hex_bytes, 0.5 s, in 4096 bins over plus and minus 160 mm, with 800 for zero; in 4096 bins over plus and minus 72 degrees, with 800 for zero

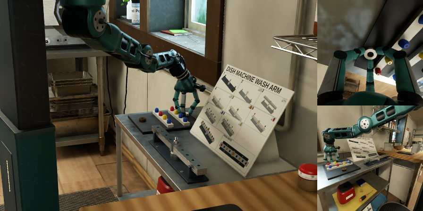R 119 594 1846, 0 100 0, -96 0 -29, 32, tips 0 -23 152, 22 12 152, -21 12 152. Base. Camera 621, 0 29 96, 100 -1 0

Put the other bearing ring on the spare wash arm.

7FF7FB7E7800800800E678008147EA7E27E77EA8127F27FA800800800
